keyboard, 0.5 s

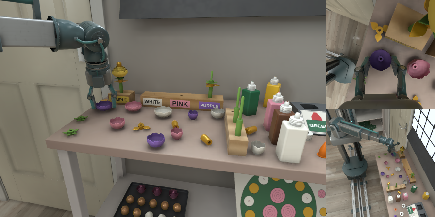R -205 252 662, -5 97 25, 98 1 18, 54. Base. Camera 1077, -1 38 92, 100 1 0

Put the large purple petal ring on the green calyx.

> d60 r68 w1 e5 x8
